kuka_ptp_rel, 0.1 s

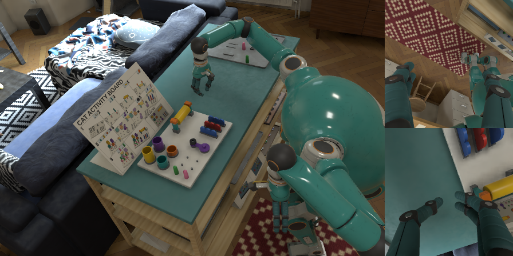R joints 112 88 -59 110 105 -98 10, 486 -282 920, 4 3 -100, 75 66 5, 22, tips 0 -20 145, 12 19 147, -12 19 146. L joints 135 132 -60 135 -47 115 -46, 241 378 1007, 0 0 -100, 0 -100 0, 126, tips 0 75 145, 12 -74 147, -12 -74 147. Torso joints 325. Base. Camera 342 900 1923, 13 -68 -72, -99 -4 -14

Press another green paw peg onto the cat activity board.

R: PTP_REL {A1 -1.87, A2 4.65, A3 0.59, A4 0.97, A5 1.21, A6 0.82, A7 -3.61}
R: GRIP(21.6)
